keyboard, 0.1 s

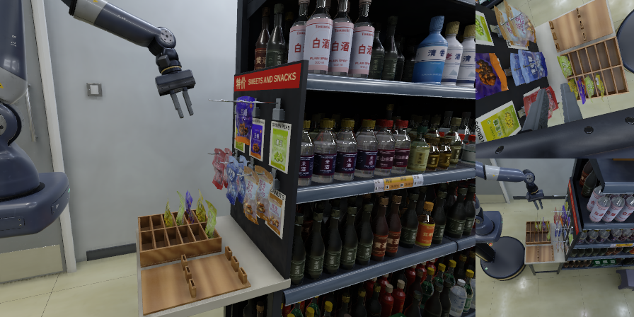R -160 41 796, 35 92 -16, -89 27 -37, 20. Camera 1203, 1 22 98, 100 -3 0

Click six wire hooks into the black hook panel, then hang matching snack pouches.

> a10 f20 w7
